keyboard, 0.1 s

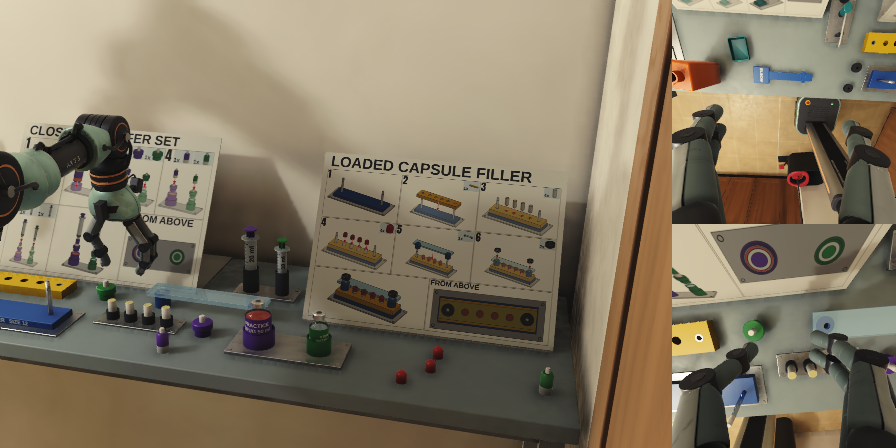R -360 520 1239, 5 99 14, 96 -1 -28, 57, tips 0 -38 146, 12 36 147, -12 36 147. L -960 288 1249, 0 100 0, 97 0 -23, 126, tips 0 75 145, 12 -74 147, -12 -74 147. Base. Camera 604, 1 34 94, 100 -2 0

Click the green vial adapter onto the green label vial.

R> a11 f4 w6 k2 q2
